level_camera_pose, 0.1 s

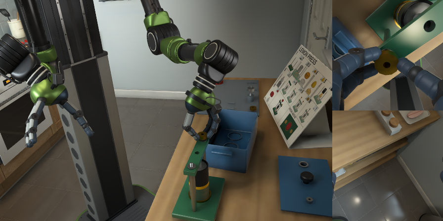R -287 374 621, 29 71 -64, -68 -32 -66, 126, tips 0 -75 146, 12 74 147, -12 74 147. L 61 503 775, 1 100 -1, -90 0 -44, 19, tips 0 19 144, 12 -16 145, -12 -18 146. Base. Camera 707, -4 47 88, 100 9 0
R428593405529571436432468434126t500500500i500500500m500500500 L515626444501600499410500456019t500500500i500500500m500500500 B500500500

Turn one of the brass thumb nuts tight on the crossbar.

L515626444500600500403499474005t500497499i500503499m500503499
